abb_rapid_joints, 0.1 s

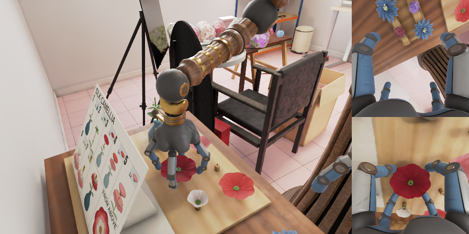R joints -105 -30 95 79 30 -83 -121, 589 -440 53, 0 0 -100, -59 81 0, 105, tips 0 -61 179, 65 0 179, 0 64 179, -65 0 179. L joints -80 44 86 103 -45 -102 73, 582 28 260, 0 0 -100, 0 -100 0, 195, tips 0 110 179, 110 0 179, 0 -110 179, -110 0 179. Torso joints 628. Camera 939 -42 601, -55 -62 -56, -72 69 -5
T_ROB_R: MoveAbsJ [-105.1,-30.3,95.3,79.2,30.1,-83.2,-120.9], vmax, fine, tool0;
T_ROB_R: g_MoveTo 105.4;
T_ROB_R: Set_thumb [0.0,-61.3,178.6];
T_ROB_R: Set_index [64.7,-0.3,178.5];
T_ROB_R: Set_middle [0.3,63.7,178.8];
T_ROB_R: Set_ring [-64.8,-0.1,178.7];
T_ROB_L: MoveAbsJ [-79.6,44.3,86.2,103.1,-45.4,-101.9,73.1], vmax, fine, tool0;
T_ROB_L: g_MoveTo 195.4;
T_ROB_L: Set_thumb [0.0,109.7,178.9];
T_ROB_L: Set_index [109.8,0.0,178.8];
T_ROB_L: Set_middle [0.0,-109.8,178.8];
T_ROB_L: Set_ring [-109.8,0.0,178.8];
Set_torso [628.4];

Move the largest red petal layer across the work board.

T_ROB_R: MoveAbsJ [-103.5,-31.1,94.8,82.8,30.8,-86.1,-120.3], vmax, fine, tool0;
T_ROB_R: g_MoveTo 90.7;
T_ROB_R: Set_thumb [0.0,-60.0,178.3];
T_ROB_R: Set_index [62.0,-0.1,178.4];
T_ROB_R: Set_middle [0.2,60.5,178.0];
T_ROB_R: Set_ring [-62.1,0.6,178.6];
